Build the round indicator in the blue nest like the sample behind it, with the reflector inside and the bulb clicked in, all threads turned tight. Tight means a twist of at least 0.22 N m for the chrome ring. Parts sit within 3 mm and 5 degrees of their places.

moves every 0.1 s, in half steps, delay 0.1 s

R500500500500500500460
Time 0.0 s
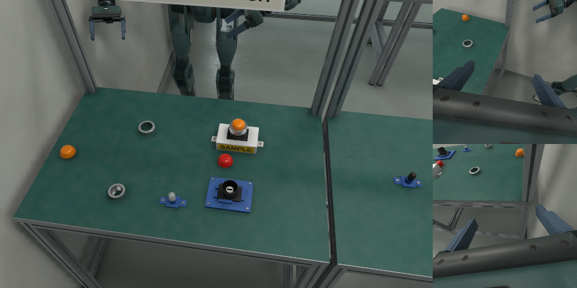C550 R390701555507553415401495489110e425704657 L509671524416554492499513599110e575678592

R502496500502500500460 L500502502501496498500
R503490497506500501460 L501504504503490497500
R504480493510502500460 L501508506507482494500
R508472490515502501460 L502512510508474492500
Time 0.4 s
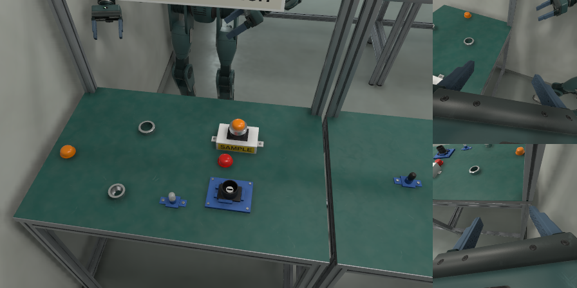C550 R391700554507555417401496489084e425704656 L509671525418556488494511599110e575678593

R510466489518502500467 L503516512510470489500
R512458489522502499500 L505516513511468487500
R512456489525502500500 L505516513511466487500
R512456489525502500500 L503516514512466489500e509506518
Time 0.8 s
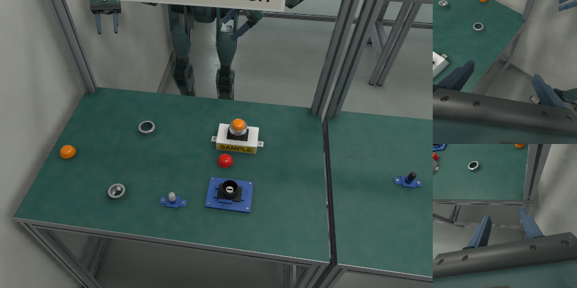C550 R393691552506567426401498490048e421702645 L510674528427564475471505596110e579679598

R512460491522502499500 L503516514512468489500e503506514
R510464491518502500500 L506514515512468489500e502504510
R506472492515502501500 L506514515511466487500
R505480495510502500500 L506516515511466487500
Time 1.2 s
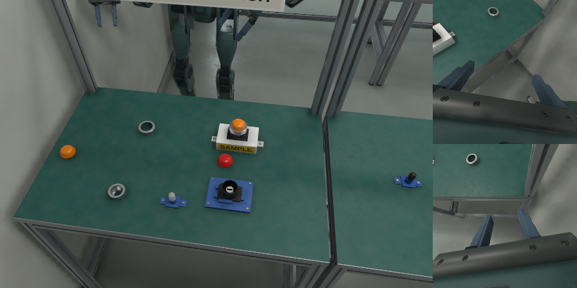C550 R395683550505578437400499492046e416697630 L511678531441572464448501586110e581680601

R503488497 L506516515512468489500
R502496500502500500500 L506516517512466489500
L506514517512468489500
R500500500 L506512515512468489500
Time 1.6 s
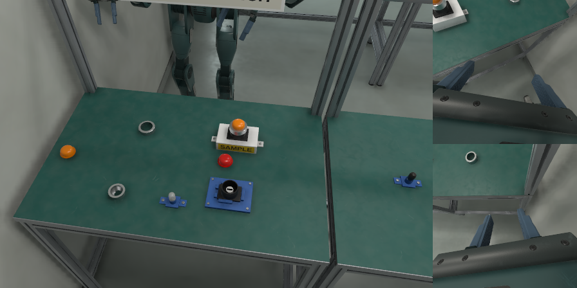C550 R396681550505580440400500492046e415695626 L512681534457579457428499570110e580680601

L505510511510474489500
L502508510506482492500
L502506508505490497500
L501502504502496500500
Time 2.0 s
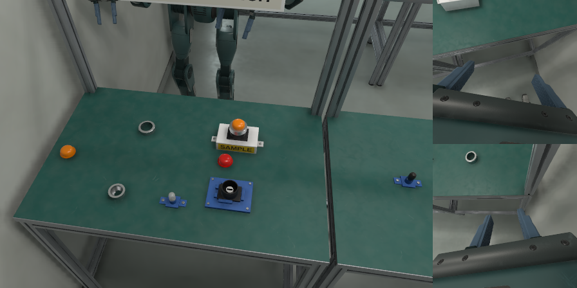C550 R396681549505580440400500492046e415695626 L513683537470584455417500556110e578681599

hold
hold
R500502500 L500502500
R500512500e494512501 L500512500e496514499
R500528500e494528501 L500528500e496532499
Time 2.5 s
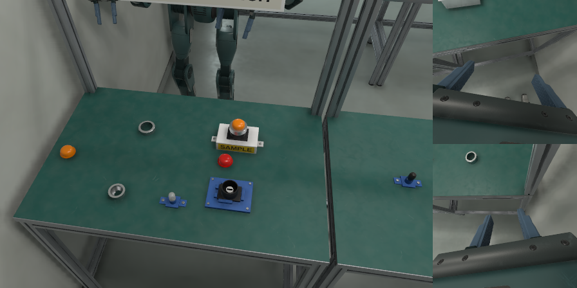C550 R396681550505580440400500492046e415695626 L513683537470585456417500555110e578681599

R500542500e498540500 L500542498e498542500
R500550498e503544503 L500550498e501544504
R500550500e503544505 L500550500e501544504
R500544500e500542502 L500544502e500542502
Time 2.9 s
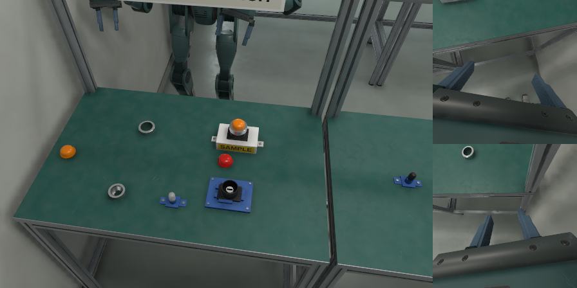C550 R396691549505580440400500492046e415705627 L513693537470585456417500555110e578692600

R500532500e497538495 L500534500e499540496
R500518500e496526491 L500518500e496528491
R500504500
hold
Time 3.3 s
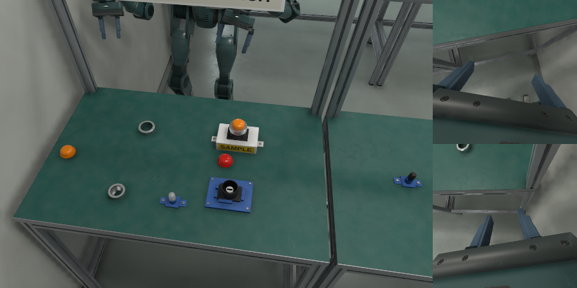C550 R396697549505580440400500492046e414711626 L513699537470585456417500555110e577698599

hold
hold
hold
B502501503
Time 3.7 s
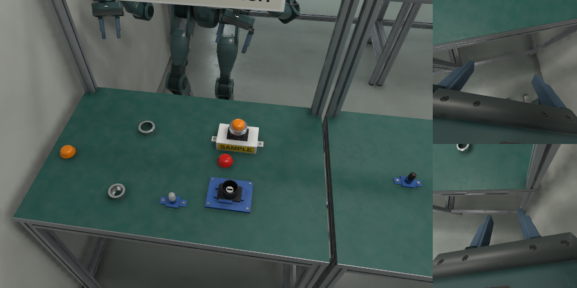C550 R396697549505580440400500492046e414711626 L513699537470585456417500555110e577697599

B507503511
B514505521
B520507531
B526510541
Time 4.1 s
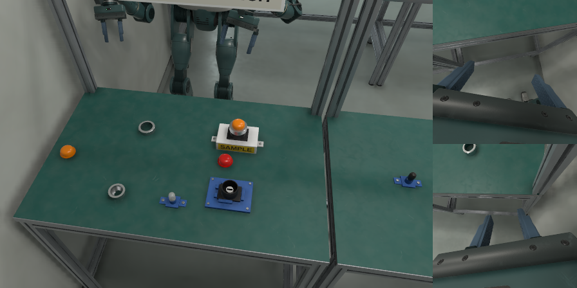C550 R403697539508580440401500487046e417711616 L521699533473585454414500550110e581697599

B532513549
B537516557
B540517564
B544519569
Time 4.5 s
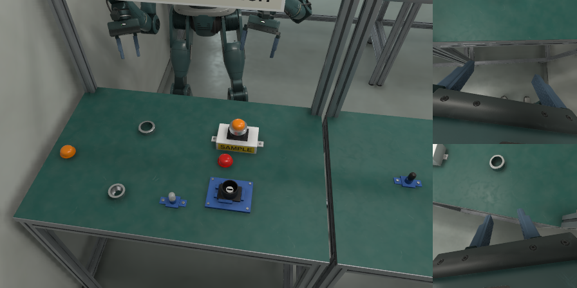C550 R428697510518580443405500470046e429711589 L546699525481585450406500535110e594697600

B546520573
B548521577
B549522579
B550522579
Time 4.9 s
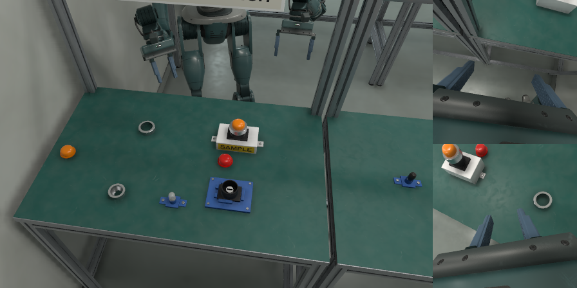C550 R469697480531580448414500449046e452711556 L580699521493585447401500513110e610697605

B550522579
B549521578
B547520575
B544519569
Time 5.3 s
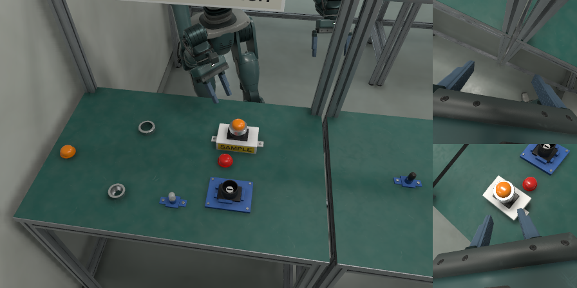C550 R512697460541580456427500432046e475711535 L612699524504585447400500492110e622697611

B540517563
B537516557
B532513550
B526510541
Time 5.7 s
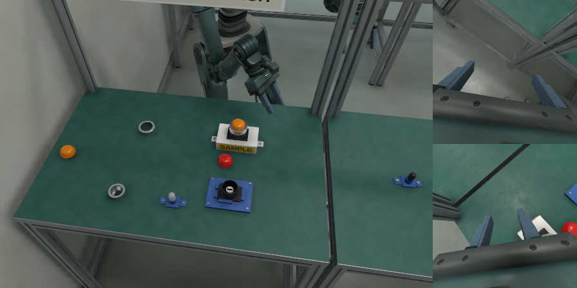C550 R553697451548580464441500419046e504711516 L639699532514585449404500473110e633697620

B520508532
B514506522
B508503512
hold
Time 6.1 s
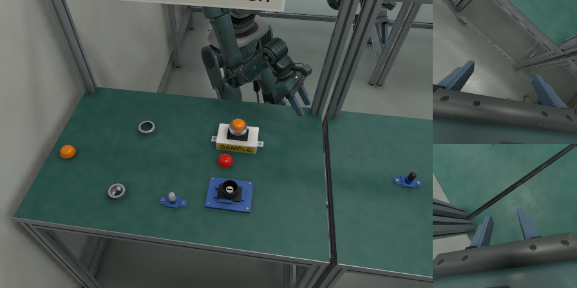C550 R573697450551580469448500415046e520711509 L652699538519585450406500465110e638697625

hold
hold
hold
hold
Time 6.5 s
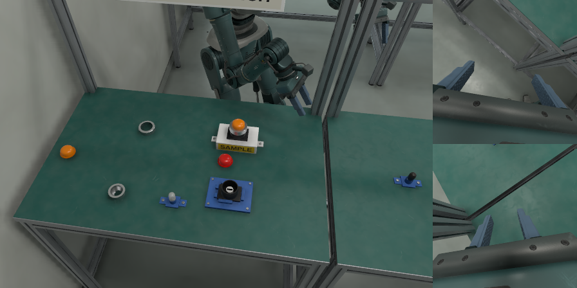C550 R573697449552580469448500414046e521711509 L651699538519585450407500465110e638697626

E494500
E474500
E443499
E410499
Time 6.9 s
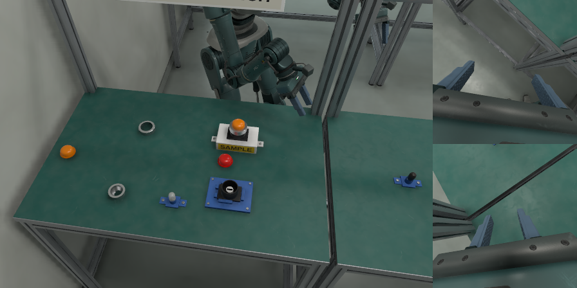C550 R573697449552580469448500414046e521711509 L651699538519585450407500464110e638697626

E382499
E366499
E361499
E370498
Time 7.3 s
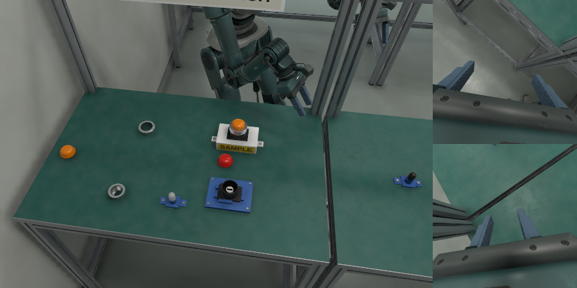C550 R573697449552580469448500414046e521711509 L652699538519585450407500464110e638697626

E391499
E424499
hold
hold
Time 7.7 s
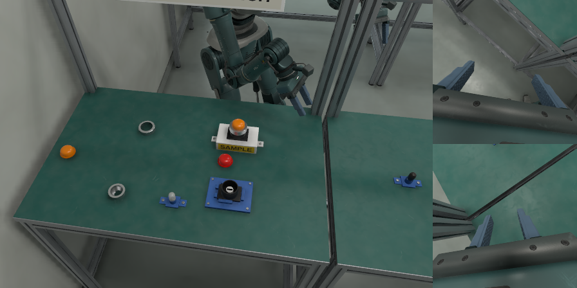C550 R573697449552580469448500414046e521711509 L652699538519585450407500464110e638697626

hold
hold
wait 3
R499500496
R489500481499504503500
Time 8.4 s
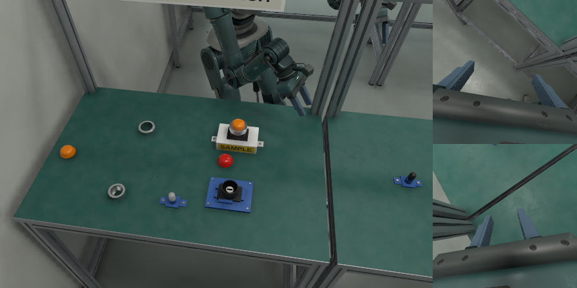C550 R573697449552580469448500414046e521711509 L652699538519585450407500464110e638697626

R468500452496512506500e498492482
R443500416495522510500e500486468
R416498385494530513500e497476454
R384496367495536517500e493470443
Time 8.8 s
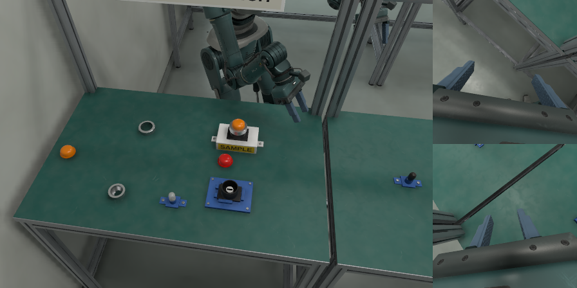C550 R566697439545581463441496419046e521709505 L652699538519585450407500464110e638698626

R353492358496542518500e490462436
R327492361500546519500e488454430
R305492377504546518500e484444429
R294498400510544516500e479438429
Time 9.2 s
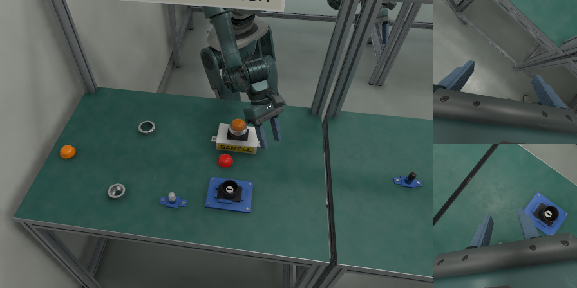C550 R536696409522585452421486440046e519701491 L652699538519585450407500464110e638698626

R301506427515538512500e475436435
R316516452520532508500e472432438
R341522475522526503500e471434447
R370528492522518497500e472436455
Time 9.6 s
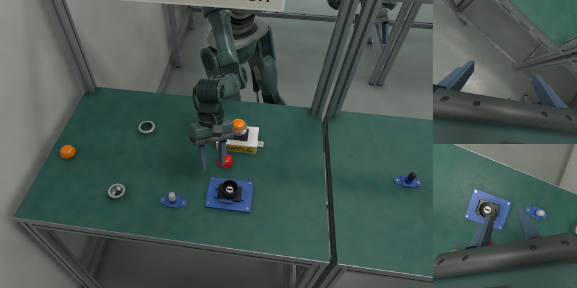C550 R490698392501592461408486465046e512683473 L652699538519585450407500464110e638698626

R401530501519510493500e472442463
R430530505517502494500e474450473
R454526508514498493500e476458479
R472518505510498492500e482468485
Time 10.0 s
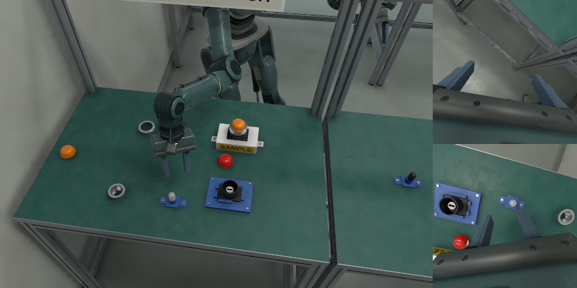C550 R471704392503596473405494469046e507674468 L651699538519585450407500464110e638697626

R484512503507498495500e488478489
R494506500504498499500
hold
hold
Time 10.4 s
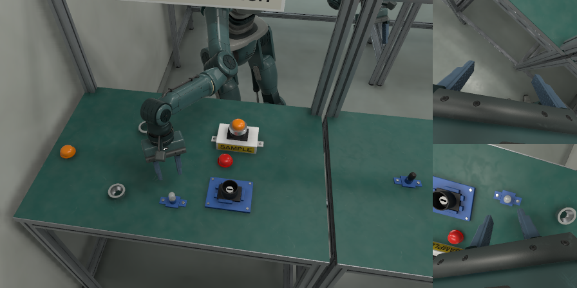C550 R467707393507597479406500467046e504668465 L652699538519585450407500464110e638697626

R500514494
R500530487
R498544482
R499552479
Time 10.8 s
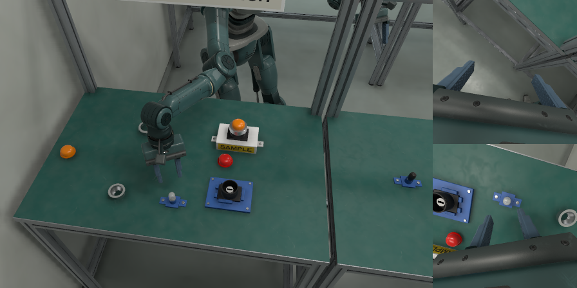C550 R467710391507597479406500467046e503669466 L652699538519585450407500464110e638697626

R500554481
R503550484
R502538489
R502526493
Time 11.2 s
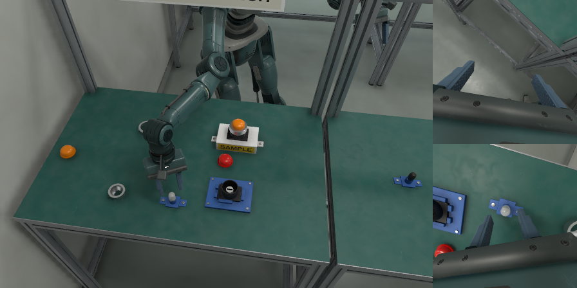C550 R467721387507598479406500467046e497670466 L652699538519585450407500464110e638697626

R499512498
hold
R502500499
hold
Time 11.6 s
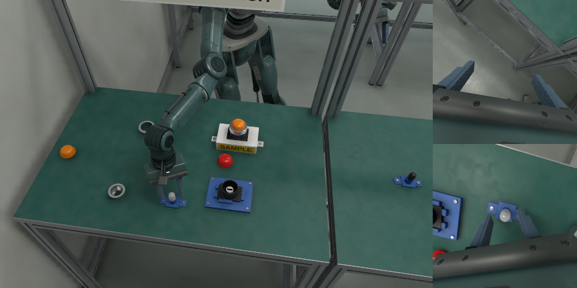C550 R467725386507597479406500467046e496670466 L651699538519585450407500464110e638697626

R500500500500500500468
R497500499
R499502498
hold
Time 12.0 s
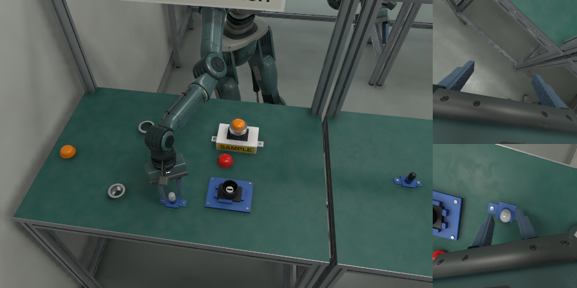C550 R467725386507597479406500467032e495670466 L652699538519585450407500464110e638697626

hold
hold
R500498500
R500488500
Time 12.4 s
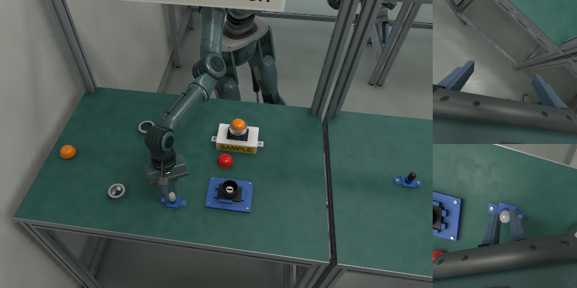C550 R467725386507597479406500467019e495670466 L652699538519585450407500464110e638697626

R500472500
R504456501
R513446502
R540452505
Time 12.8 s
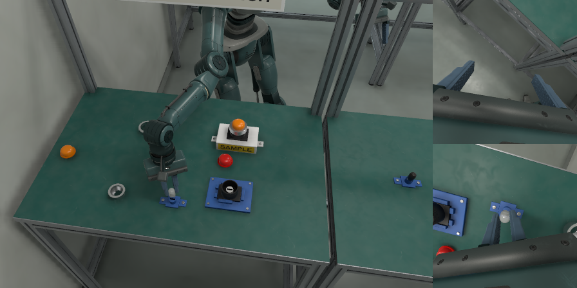C550 R468718386507597479406500467019e497668465 L651699538519585450407500464110e638697626

R570462507
R591476511
R595488511
R595494511
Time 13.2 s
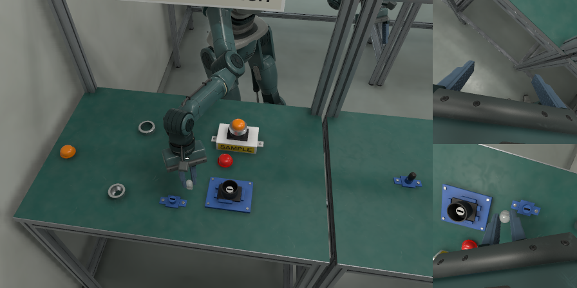C550 R484711388507597479406500467019e510669466 L652699538519585450407500464110e638697626

R593494512
R591494513
R584496511
R562504508
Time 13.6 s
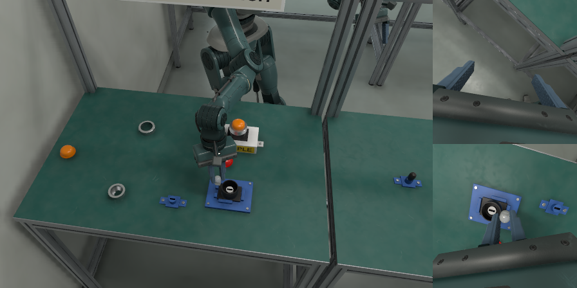C550 R504709391507597479406500467019e524671471 L652699538519585450407500464110e638697626

R540510505
R518508502
hold
hold
